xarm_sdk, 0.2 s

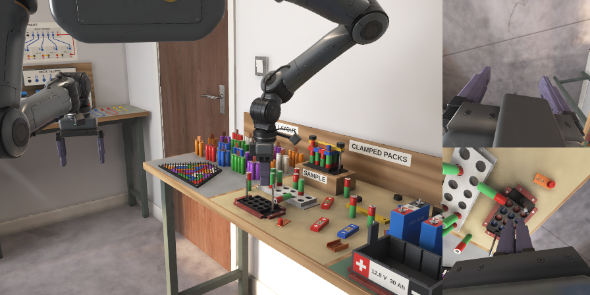R 203 -327 99, 0 0 -100, -95 32 0, 8. L 261 187 184, 0 0 -100, 0 -100 0, 94. Base. Camera -907 2 523, 95 -17 -27, -18 -98 -2
right.set_servo_cartesian([203.5, -327.3, 98.8, 179.8, -0.2, -108.5])
right.set_gripper_position(74)
left.set_servo_cartesian([260.7, 187.3, 184.3, -180.0, 0.0, 0.0])
left.set_gripper_position(850)
base.move(0.0, 0.0, 0.0)

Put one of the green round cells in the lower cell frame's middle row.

right.set_servo_cartesian([213.6, -347.3, 112.8, 179.8, -0.2, -96.0])
right.set_gripper_position(246)
left.set_servo_cartesian([260.7, 186.7, 184.5, -180.0, 0.0, 0.0])
